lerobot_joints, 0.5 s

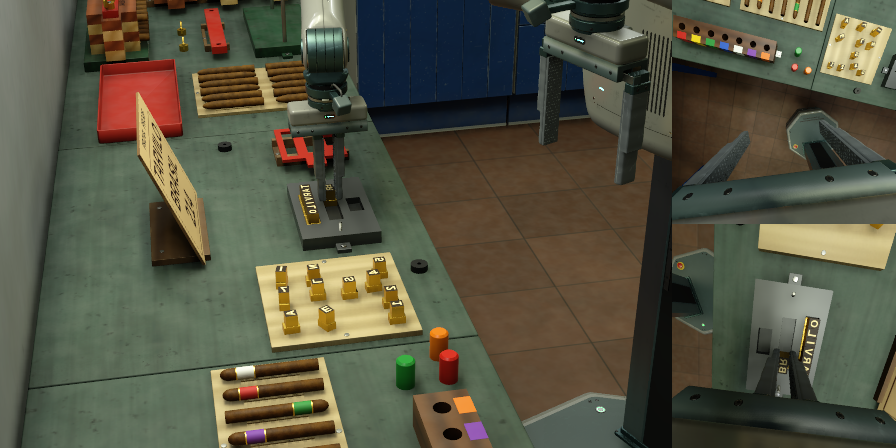R joints 96 60 -108 122 -94 78 -7, 499 -325 41, 0 0 -100, 93 -37 0, 17. L joints 120 51 -89 120 119 -101 72, 460 248 325, 0 0 -100, 0 -100 0, 128. Torso joints 704. Base. Camera 1361 1184 921, -44 -76 -48, -86 51 -3
{"right_j1.pos": 96.3, "right_j2.pos": 60.3, "right_j3.pos": -107.9, "right_j4.pos": 121.6, "right_j5.pos": -94.0, "right_j6.pos": 77.9, "right_j7.pos": -7.3, "right_grip.pos": 13, "left_j1.pos": 119.7, "left_j2.pos": 50.9, "left_j3.pos": -89.0, "left_j4.pos": 119.9, "left_j5.pos": 118.6, "left_j6.pos": -101.0, "left_j7.pos": 72.0, "left_grip.pos": 100, "t1.pos": 703.5, "forward.pos": 0.0, "left.pos": 0.0, "turn_left.pos": 0.0}

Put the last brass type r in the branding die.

{"right_j1.pos": 95.9, "right_j2.pos": 60.6, "right_j3.pos": -108.0, "right_j4.pos": 121.4, "right_j5.pos": -94.3, "right_j6.pos": 77.5, "right_j7.pos": -7.7, "right_grip.pos": 21, "left_j1.pos": 119.8, "left_j2.pos": 50.9, "left_j3.pos": -89.0, "left_j4.pos": 119.9, "left_j5.pos": 118.6, "left_j6.pos": -101.0, "left_j7.pos": 72.0, "left_grip.pos": 100, "t1.pos": 703.5, "forward.pos": 0.1, "left.pos": 0.1, "turn_left.pos": 0.0}
